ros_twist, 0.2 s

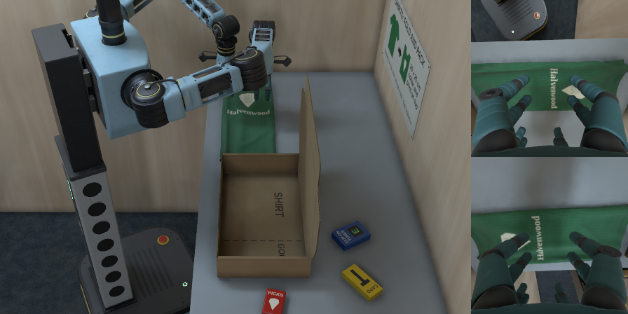R 521 13 131, -1 0 -100, -48 -88 0, 59, tips 19 -38 131, 19 37 131, -19 37 131, -19 -37 131. L 425 87 130, 0 0 -100, 47 88 0, 58, tips 19 37 131, 19 -37 131, -19 -37 131, -19 37 131. Base. Camera -232 -1393 1222, 32 68 -66, 90 -43 -1

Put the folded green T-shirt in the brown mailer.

right_twist: {linear: {x: 0.016, y: 0.026, z: -0.143}, angular: {x: -0.02, y: 0.00, z: 0.06}}
right_gripper: {position: 0.059}
right_thumb: {thumb_x: 0.000, thumb_y: 0.000, thumb_z: 0.000}
right_index: {index_x: 0.000, index_y: 0.000, index_z: 0.000}
right_middle: {middle_x: 0.000, middle_y: 0.000, middle_z: 0.000}
right_ring: {ring_x: 0.000, ring_y: 0.000, ring_z: 0.000}
left_twist: {linear: {x: 0.013, y: -0.041, z: -0.142}, angular: {x: 0.01, y: 0.03, z: 0.08}}
left_gripper: {position: 0.058}
left_thumb: {thumb_x: 0.000, thumb_y: 0.000, thumb_z: 0.000}
left_index: {index_x: 0.000, index_y: 0.000, index_z: 0.000}
left_middle: {middle_x: 0.000, middle_y: 0.000, middle_z: 0.000}
left_ring: {ring_x: 0.000, ring_y: 0.000, ring_z: 0.000}
cmd_vel: {linear: {x: 0.000, y: 0.000}, angular: {z: 0.00}}
